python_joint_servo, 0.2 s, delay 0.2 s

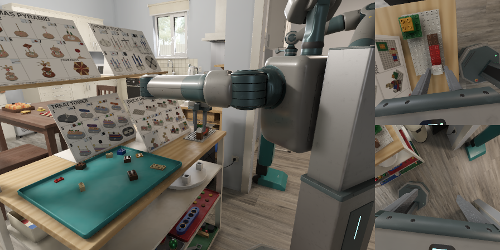R joints -15 130 21 118 126 -74 36, 460 -390 305, 0 0 -100, 0 -100 0, 128. L joints 87 30 -92 101 87 -87 18, 599 115 67, 0 0 -100, -80 -60 0, 44. Torso joints 674. Base. Camera -431 671 458, 87 -40 -30, -42 -91 -1
right.servo_j([-0.258, 2.274, 0.364, 2.057, 2.197, -1.295, 0.620])
right.gripper.move(0.128)
left.servo_j([1.522, 0.519, -1.613, 1.768, 1.510, -1.515, 0.321])
left.gripper.move(0.044)
torso.move(0.674)
base.move(0.000, 0.000, 0.000)

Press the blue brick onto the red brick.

left.servo_j([1.564, 0.552, -1.586, 1.802, 1.555, -1.554, 0.320])
